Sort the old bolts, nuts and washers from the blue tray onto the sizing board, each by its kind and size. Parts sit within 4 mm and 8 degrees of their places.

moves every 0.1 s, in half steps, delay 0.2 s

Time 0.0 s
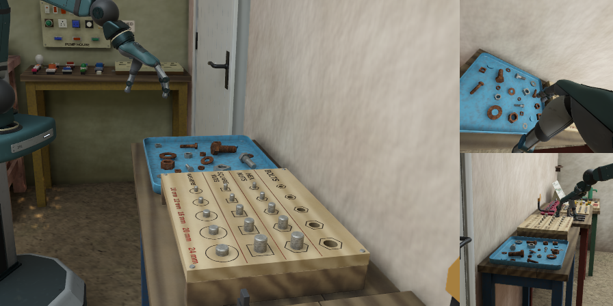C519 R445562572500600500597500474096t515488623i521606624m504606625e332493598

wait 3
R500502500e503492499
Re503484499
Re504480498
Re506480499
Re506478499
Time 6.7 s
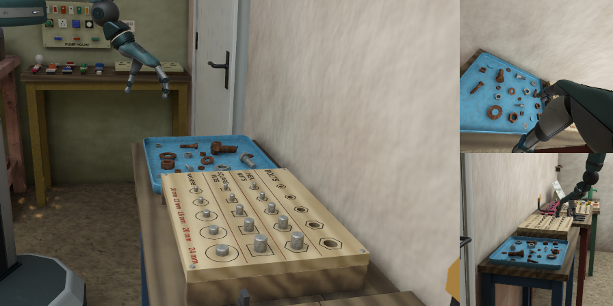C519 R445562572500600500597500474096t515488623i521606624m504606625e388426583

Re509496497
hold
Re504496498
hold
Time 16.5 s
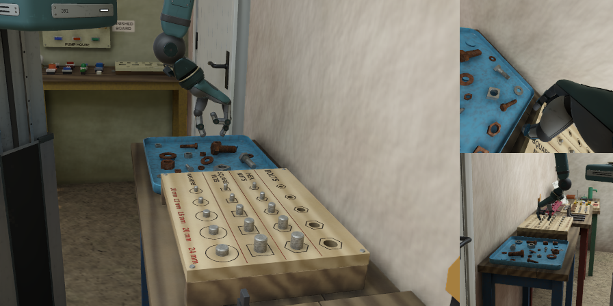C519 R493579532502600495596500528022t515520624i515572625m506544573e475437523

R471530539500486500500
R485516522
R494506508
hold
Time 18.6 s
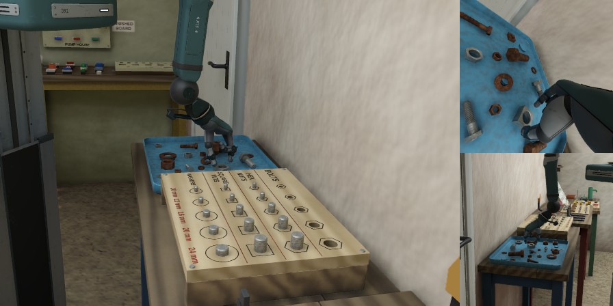C519 R500607558517597483572500569029t515517624i515578626m506544574e474466546

R501530498
R500524500
R500514500
R500504500
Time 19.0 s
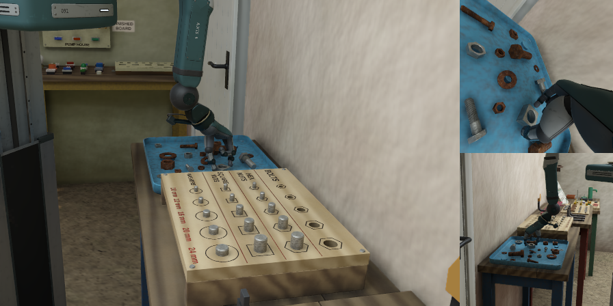C519 R500611558517597483573500569029t515517624i515578626m506544574e474471545

hold
hold
Rt500506500i500495500
hold
Ri500495500
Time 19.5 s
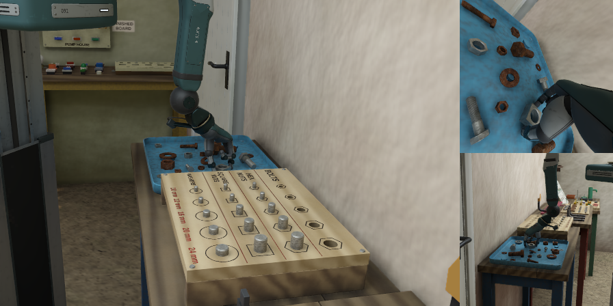C519 R500613558517597483573500569029t515517624i515578626m506544574e474472545

Rt500501500i500495500
Rt500498500i500495500
Ri500495500
Rt500503500i500497499
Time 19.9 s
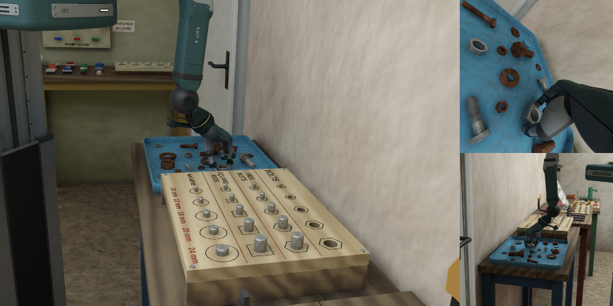C519 R500613558517597483573500569021t515522624i515572626m506544574e474472545

Rt500508499i500494498m500500498
Rt501512498i501491497m500500497
Ri501491498m500500497
R500498500i501490498m500500497
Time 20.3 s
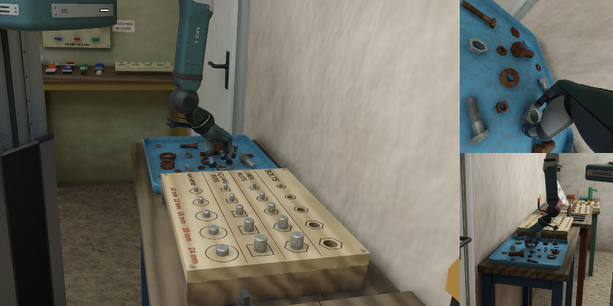C519 R500613558517597483573500569020t515521624i515569625m506544573e474472545

R500490500m500500497
R500482500m500500497
R500474500t500510498m500500497
R498468499
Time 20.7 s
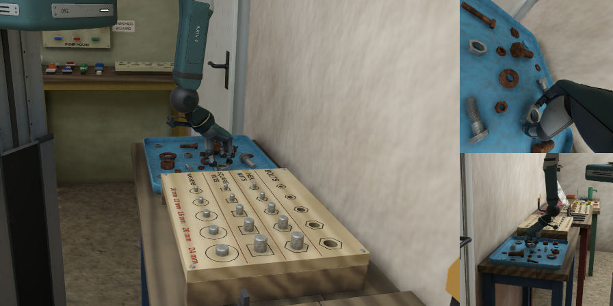C519 R500611558517597483573500569019t515522624i515569625m506544569e474472545

R500466500m500500497
R500470500
R500480500m500500497
hold
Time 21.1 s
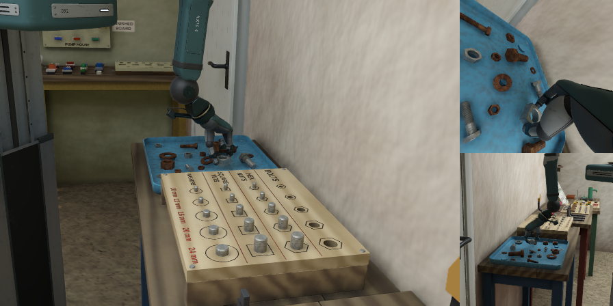C519 R500605558517597483573500569019t515522624i515569625m506544566e474466545

hold
Rm500501499
R501498496
R502490482500504500500
R505482465500508500500
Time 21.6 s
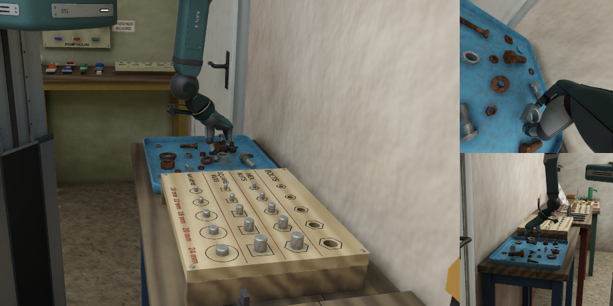C519 R500603558517597483573500569019t515522624i515569625m506544563e474463545

R508470442500514500500
R512460426500520500500
R512454411500522500500
R512452404500524500500
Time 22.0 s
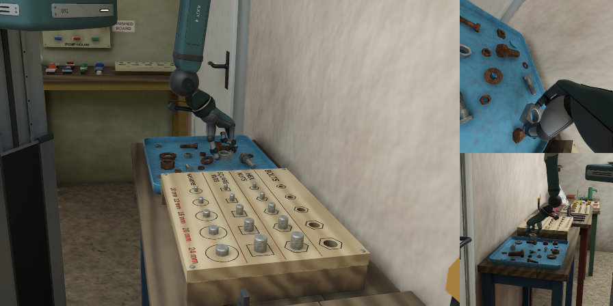C519 R502599549515597481578500563019t515522624i515569625m506545563e476460541

R514452401500526500500
R515456399500526500500
R514464396499528502500
R513470391499528502500
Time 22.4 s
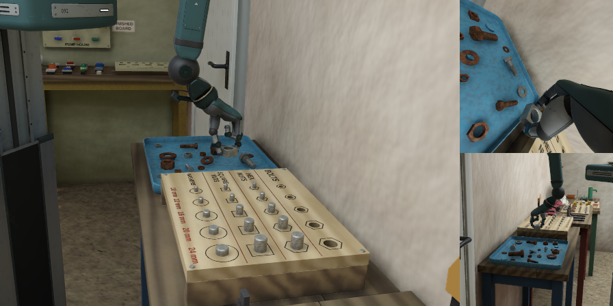C519 R504589530512597479588499548019t515522624i515569625m506545563e478450526

R513476391500528500500
R515482389500528500500
R515490389500528500500
R514496386498526499500
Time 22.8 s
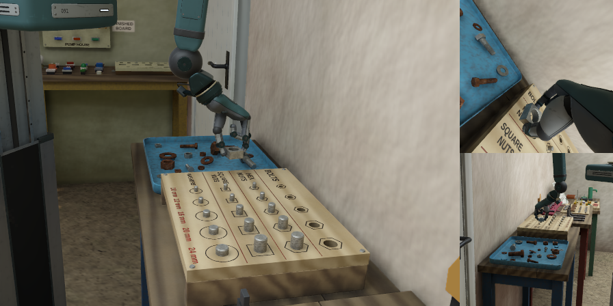C519 R507583508507597478596500529019t515522624i515569625m506545563e478443510

R512498385497526501500
R513500388499526502500
R512500390500526500500
R512500390500524500500
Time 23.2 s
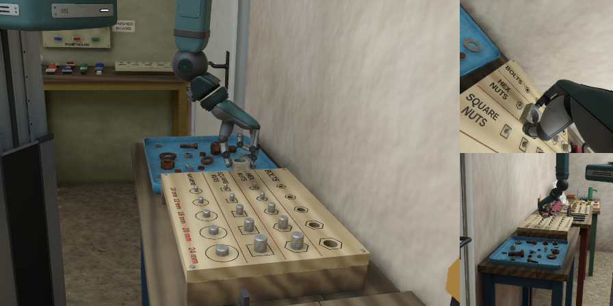C519 R511582485502597477600500509019t515522624i515569625m506545563e476442494

R513500388500522500500
R513500388500522500500
R513502388498522499500
R512502390498520499500
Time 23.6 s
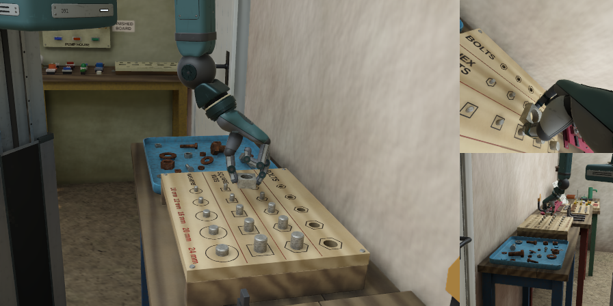C519 R514583462497597477600501491019t515522624i515569625m506545563e473443480

R511504391500518500500t499510498
R512504392500518500500
R510504403500516500500
R507504418498512499500
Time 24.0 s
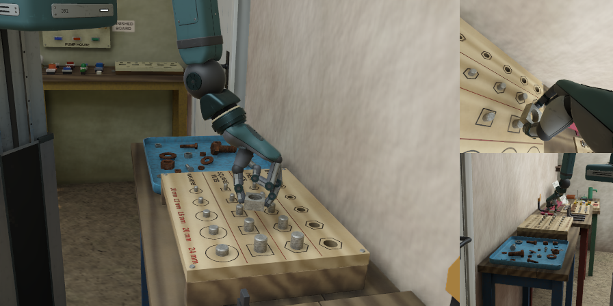C519 R517583439494597478597501477019t515522624i515569625m506545563e469446468

R505512443498508499500
R502520468
R500514486500502500500
hold
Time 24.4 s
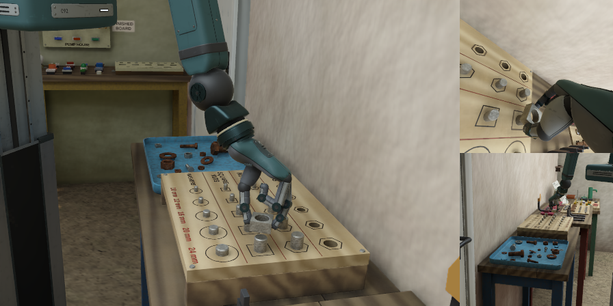C519 R519586424492597479595501469019t514522624i515569625m506545563e466452461

hold
hold
R500508500
R498518499
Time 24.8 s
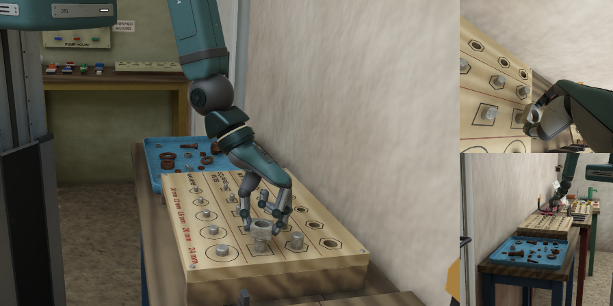C519 R519587423492597479595501468019t514522624i515569625m506545563e466454460

R498524499
R500524500
R500524500501502498500
R500522500504506498500
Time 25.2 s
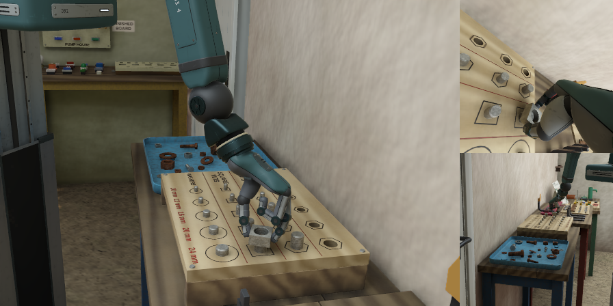C519 R519591423492597479595501468019t514522624i515569625m506545563e466457459

R499512497509514497500
R498504496514522493500
R499498494516526491500
R499498494518528491500
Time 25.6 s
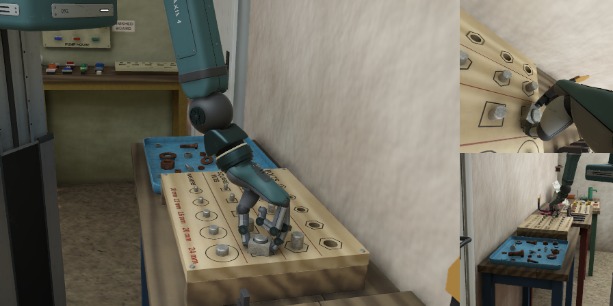C519 R518595423493598484592501462019t514522624i515569625m506545563e466461459

R498498496519530489500
R498500496518530488500
R496500495516530487500
R495500497516530487500
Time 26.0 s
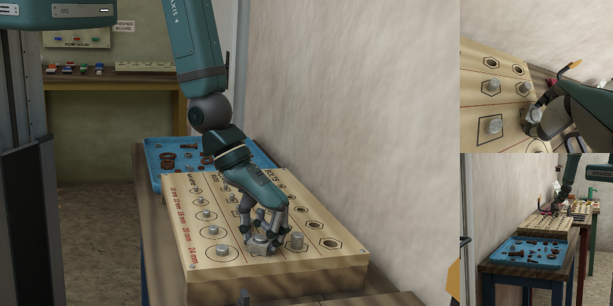C519 R518595422498600498582500443019t514522624i515569625m506545563e465461458

R495500497516530484500
R497500498514530483500
R497500498514530483500
R494502498514530483500t502510498
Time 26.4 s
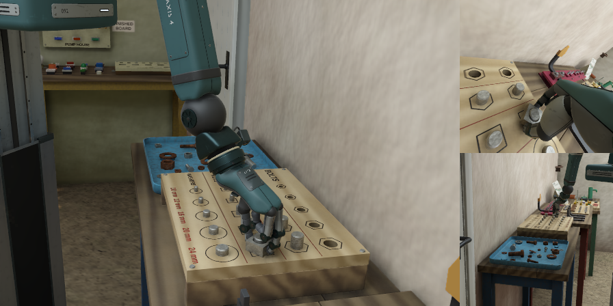C519 R518595422510599509567500426019t514522624i515569625m506545563e465461457

R494502498513528480500
R494502498512528479500
R493502500510528478500
R493504500511526476500
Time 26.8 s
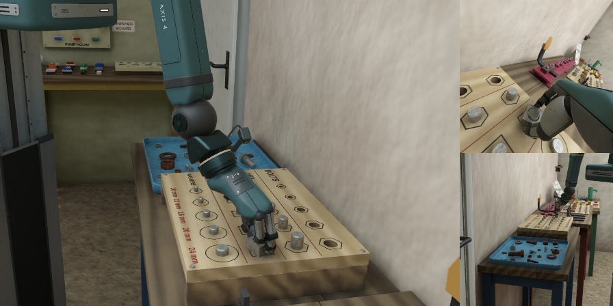C519 R518595422526595515550500413019t515522624i515569625m506545563e464462456

R494504501510526475500
R494502501508524474500
R494504501508522474500
R494506501507520476500
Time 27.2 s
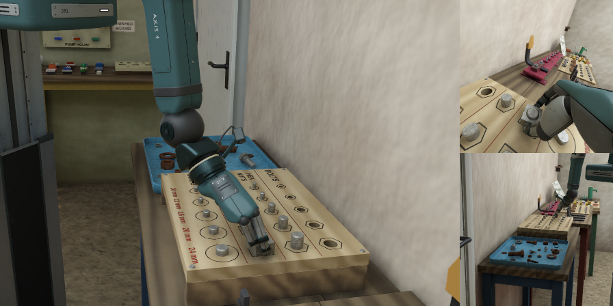C519 R517595422546588515532500405019t515522624i515569625m506545563e464465455

R496504502505514479500
R497504501503510485500
hold
hold
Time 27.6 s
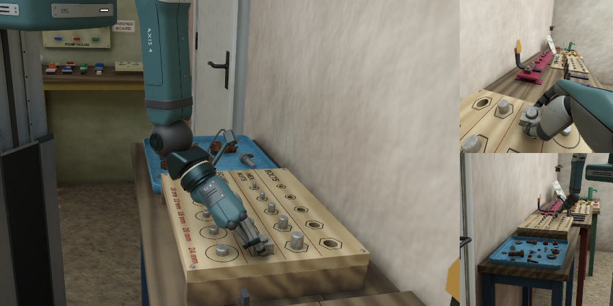C519 R517595422561578512519500402019t515522624i515569625m506545563e463469454

hold
Rt500505499i501495499
Rt499500500i500499500
Rt500498500i500502500
Rt500496500i500504500
Rt500494500i500508500m500499503
Rt500493500i500508500m500499507
Rt500494500i500507500m500498507
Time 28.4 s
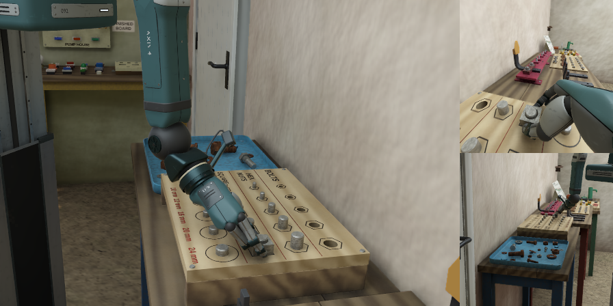C519 R517595422562577512518500402022t515520624i515571625m506545563e463470454

Rt500495500i500505500m500500506
Rt500498500m500500505
Rt499500500
Rt500504500i500499500
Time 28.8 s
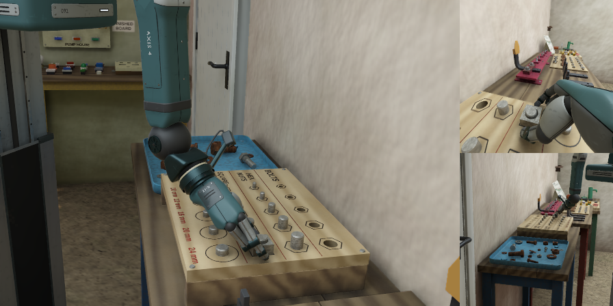C519 R517595422562577512518500402032t515514624i515579625m506543570e463470454

Rt500508500i500493500m500500499
Rt500512499i500489499m500500497
R500490500t500511499i501489499
R501472503t500505499i501494499m500500497
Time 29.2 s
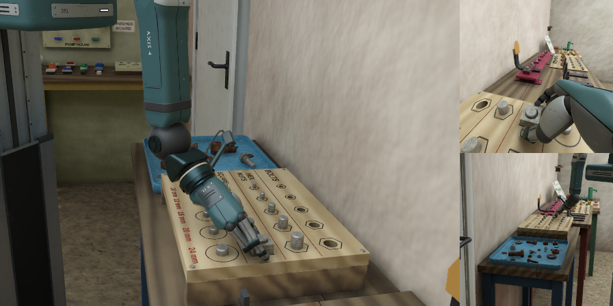C519 R517595422562577512518500402030t516516624i515579625m506543573e463470454

R501460513499498502500t500493501i500507501m500500503
R501462527499492504500t500491501i499509501
R502478526i499508501
Rt500498500i500502500
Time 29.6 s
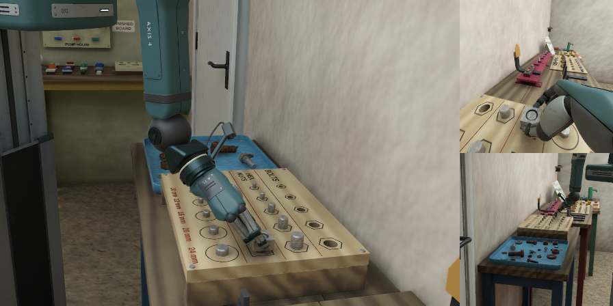C519 R517591423562577512519500402021t515522624i516572625m506543571e464465455

Ri500499500
R500500500t500503500i500497500 B500500500
R499496512499498502500t500505500i500497500
R501490527499492504500t500501500i500498500
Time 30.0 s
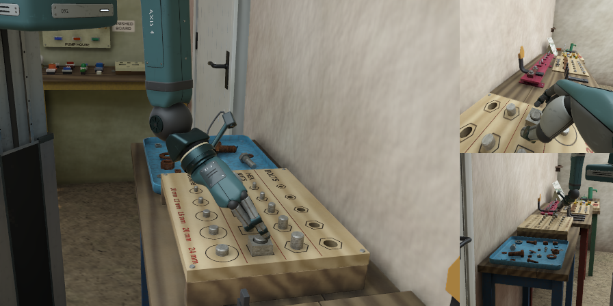C519 R517588426560579514522501402031t515515625i515579626m506543574e464462456

R503488553497486508500
R503492577498480511500t500499500
R504494594497474512500
R506496605495470514500
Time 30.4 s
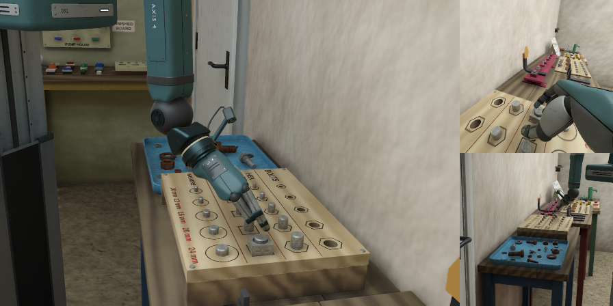C519 R517586432557580516527500404027t515518625i515576626m506543574e466459459

R506498613495468514500
R508498614495466514500
R508500614494464513500
R508500614494464513500
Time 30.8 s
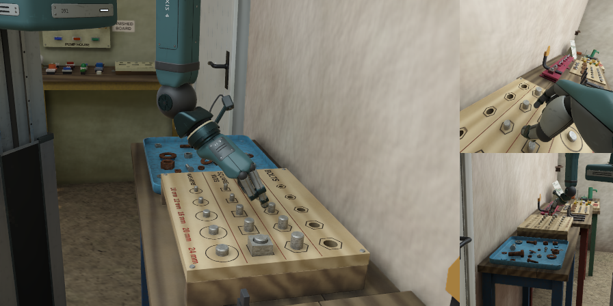C519 R517586454545586524546500411027t515517625i515576626m506543574e471454469

R508500614494464513500
R508502614494464513500
R507504611493464510500
R507506611493462510500
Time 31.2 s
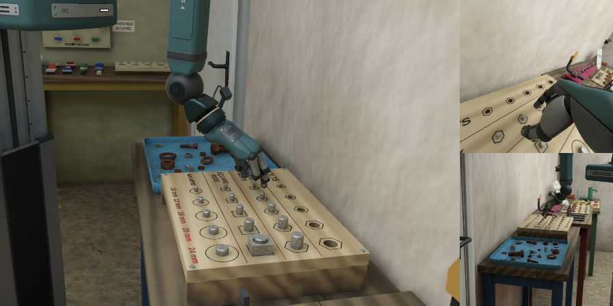C519 R517586477529591529568502426027t515517625i515576626m506543574e476451482

R505510610492462512500
R507512608493464510500
R505516607493464510500
R505518607492462509500
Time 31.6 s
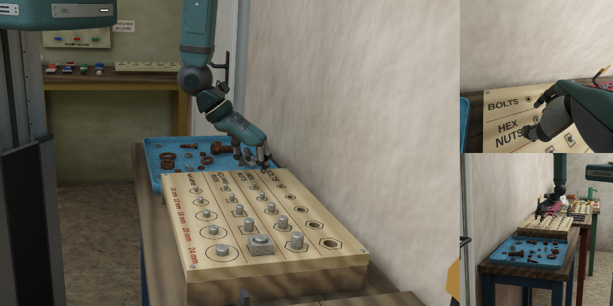C519 R517588500514595529585504447027t515517625i515576626m506543574e479450497

R505518607492462509500
R505518610493464507500
R504520609493464507500
R503522610492464509500
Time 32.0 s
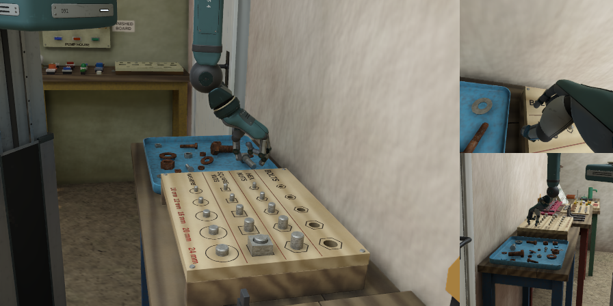C519 R518591522499597525596508472027t515517625i515576626m506543574e480451513

R503522610490462508500
R503522610491462506500
R502522612491464506500
R502520615491464506500
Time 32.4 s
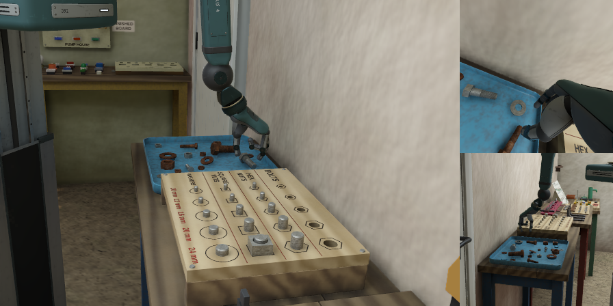C519 R518596544488598516599513498027t515517625i515576626m506543574e479455528

R500520611492464504500
R500520604492468504500
R499516587493474503500
R500512565496480502500
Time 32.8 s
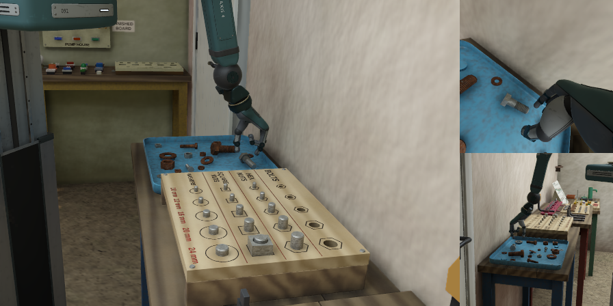C519 R518601567481598505596517524027t515517625i515576626m506543574e475461542

R500506539497488501500
hold
hold
hold
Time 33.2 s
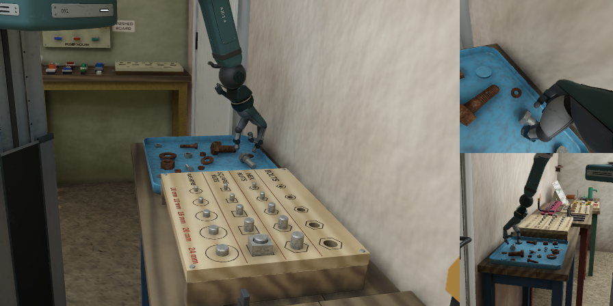C519 R518604581478598497590521537027t515517625i515576626m506543574e472467550

R497510501
R497522501
R498530499
R500528500
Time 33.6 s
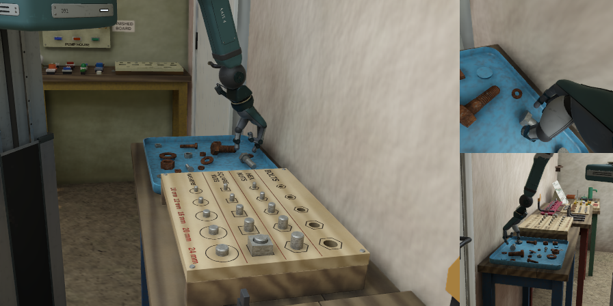C519 R518604581479598498590521538027t515517625i515576626m506543574e472467550

R500524500
R500518500
hold
hold
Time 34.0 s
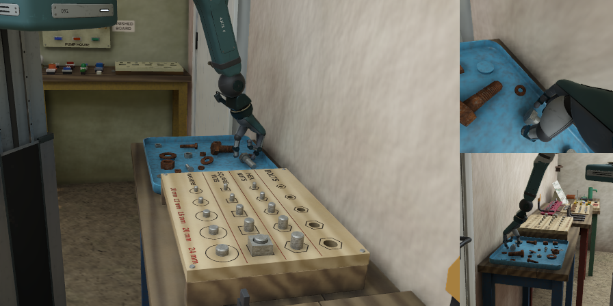C519 R518610581479598498590521538027t515517625i515576626m506543574e472473550

hold
Rt500505500i500494500
R500500500
Rt500505500i500494500
Rt500505500i500494500
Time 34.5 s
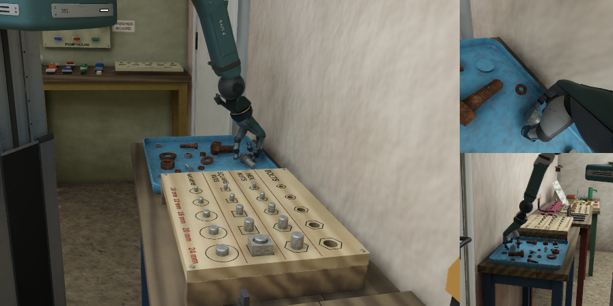C519 R518611581479598498590520538026t515518625i515575626m506543574e472474550

Rt500505500i500494500
Rt500505500i500494500
Rt500503499i500495499
Rt501508498i501491497m500500498
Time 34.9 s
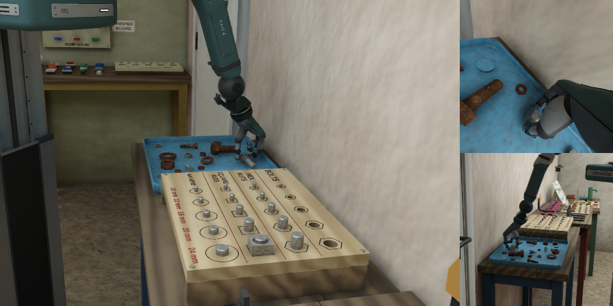C519 R518611581479598498590520538017t515524625i515568626m506543574e472474550

Rt501513497i502486496m500500497
Rm500500497
R500494500t501515496i502487496m500500497
R500484500m500500497
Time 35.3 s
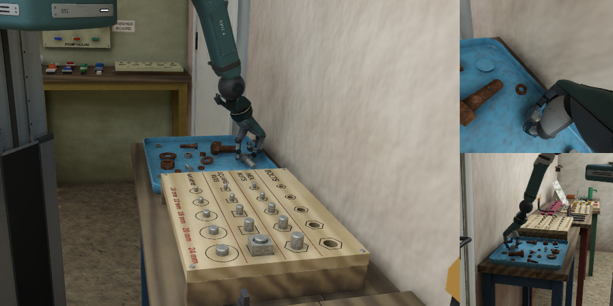C519 R518612581479598498590521538015t515524625i515566625m506543572e472474550

R500470500m500500497
R498460499499498497500
R498456499500492493500m500500497
R497462501498486489500
